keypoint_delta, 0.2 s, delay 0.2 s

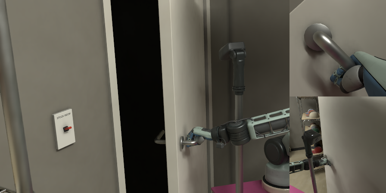R 149 569 1473, -58 75 32, -67 -66 35, 0, tips 10 40 101, 17 39 104, 2 41 104, -10 39 102, -23 45 92. Camera 1529, -1 23 97, 100 6 0

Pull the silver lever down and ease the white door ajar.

R501496498502501501502502501t505518491i499489495m502493496r500500501l499500500
